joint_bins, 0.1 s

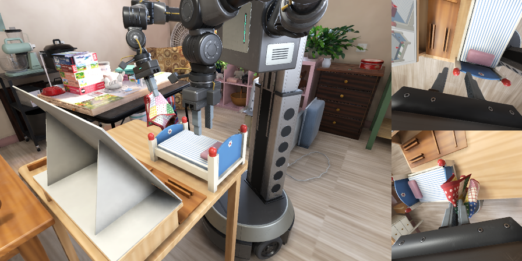R joints 96 12 -98 95 -66 17 -35, 481 -4 229, -17 29 -94, 48 -81 -34, 8. L joints 113 51 -121 129 -72 4 106, 409 338 220, 0 0 -100, -86 -51 0, 40. Torso joints 724. Base. Camera 610 848 491, -29 -84 -46, -94 34 -3

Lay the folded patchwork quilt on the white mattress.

127 121 133 128 130 128 135 9 128 128 128 128 128 128 128 94 128 128 128 128
